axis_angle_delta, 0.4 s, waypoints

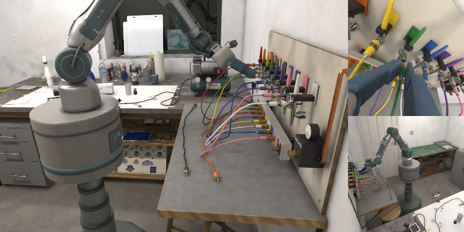R 713 131 1114, 85 -19 -49, -4 -95 31, 12. Base. Camera 543 -916 1363, -14 91 -38, 99 13 -4

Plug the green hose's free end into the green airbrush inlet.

position: 1.1 0.2 -0.2; rotation: 0.21 -0.98 0.06 0.3; gripper: 0.8
base: 0.0 0.0 0.0
